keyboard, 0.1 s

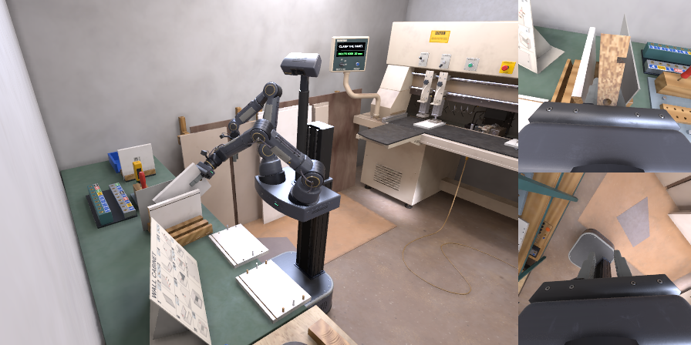R -157 791 1865, 0 100 0, 20 0 98, 34. L -352 733 1416, -67 47 -57, -65 0 76, 18. Base. Camera 946, 0 43 90, 100 1 0

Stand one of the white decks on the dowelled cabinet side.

L> d13 r12 w11 i4 l5 x18
